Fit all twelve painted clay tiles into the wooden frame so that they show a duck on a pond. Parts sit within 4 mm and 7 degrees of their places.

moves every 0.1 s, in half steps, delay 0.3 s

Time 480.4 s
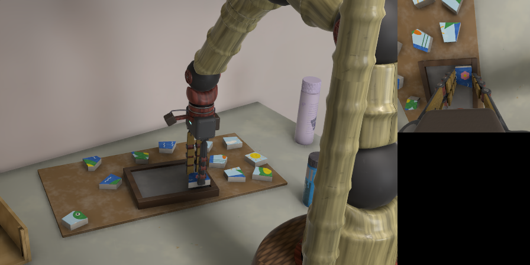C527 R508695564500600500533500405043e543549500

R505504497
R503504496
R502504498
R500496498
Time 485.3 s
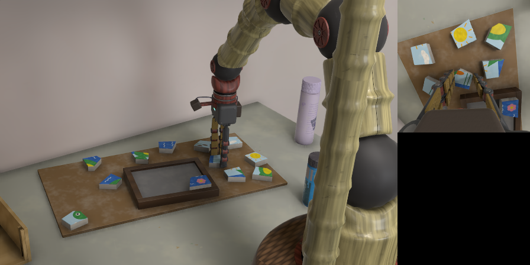C527 R524701599500600500522500402050e549563522

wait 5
R500486498
R500476498
R500460498
R499452494500498500500
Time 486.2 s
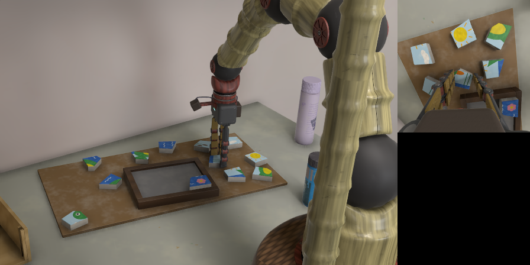C527 R524701599500600500522500402050e549563521

R497452493500490500500
R492462488500478500500
R483478481500454500500
R475490469498430498500
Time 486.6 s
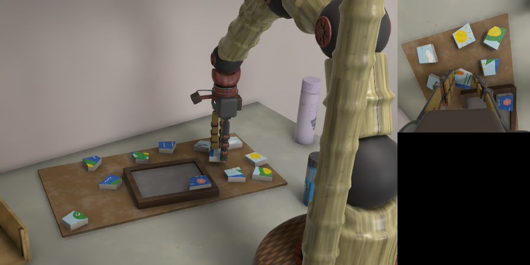C527 R524693599500600501523501403050e550558519

R469496461498408498500
R463496458500396500500
R462498454500392500500
R462496454500392500500
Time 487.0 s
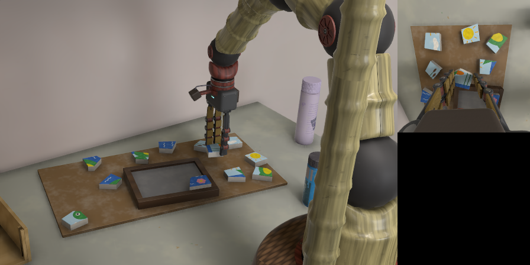C527 R520690595500600500559500419050e547555515

R464496456500392498500
R463496458500392500500
R467496461498402500500
R472498464498416500500
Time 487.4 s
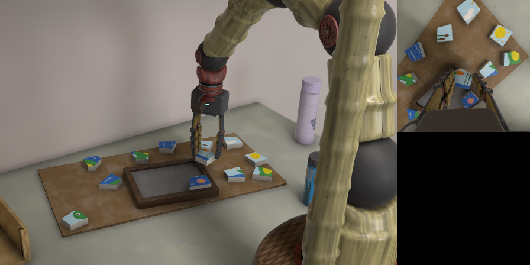C527 R512690586500600500599500485050e544552511

R481500474500440500500
R489500484500464500500
R495500493
R500502498500496500500
